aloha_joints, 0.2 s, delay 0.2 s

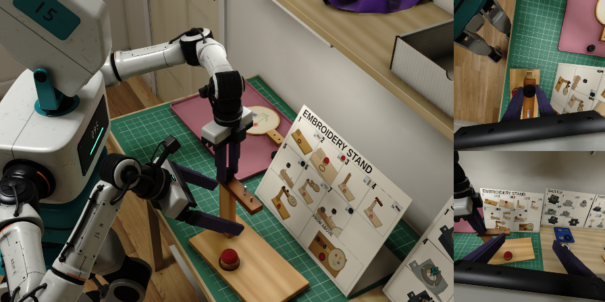R joints 84 64 -43 125 86 -82 -150, 482 -196 345, 66 38 -64, 50 -86 0, 128. L joints 104 15 -81 83 -78 104 -144, 458 34 227, -1 0 -100, 57 82 0, 31. Torso joints 313. Base. Camera 621 -1086 1275, -11 75 -65, 99 14 0
[1.808, 0.262, -1.417, 1.455, -1.356, 1.808, -2.511, 0.24, 1.460, 1.108, -0.757, 2.177, 1.495, -1.431, -2.616, 1.00, 0.313, 0.000, 0.000, 0.000]

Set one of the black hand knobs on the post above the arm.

[1.794, 0.260, -1.398, 1.453, -1.371, 1.823, -2.787, 0.17, 1.460, 1.108, -0.758, 2.176, 1.495, -1.431, -2.617, 1.00, 0.313, 0.000, 0.000, 0.000]
